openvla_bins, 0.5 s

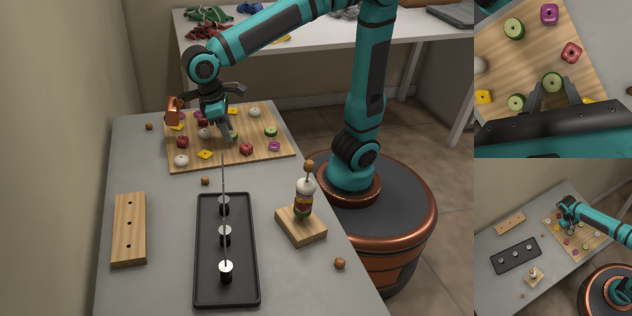R -24 -70 1066, 31 75 59, -4 63 -78, 39. Camera 660, 0 -78 -63

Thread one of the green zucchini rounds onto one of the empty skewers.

118 128 40 127 128 128 76
